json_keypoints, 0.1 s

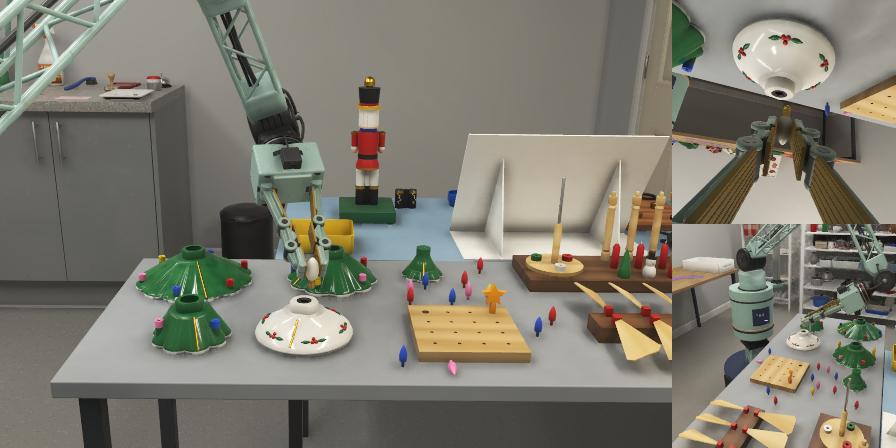R 681 -45 125, -53 -67 -51, 78 -62 1, 20. Base. Camera -134 -677 513, 78 55 -30, 58 -81 1
{"arm": {"points": [744.6, 36.0, 186.2, 665.1, -32.4, 124.5, 696.7, -57.5, 124.7]}, "base": [0.0, 0.0, 0.000]}

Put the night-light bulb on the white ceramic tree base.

{"arm": {"points": [740.1, 49.3, 174.1, 659.5, -27.2, 125.6, 687.5, -48.7, 125.6]}, "base": [0.1, 0.0, 0.000]}
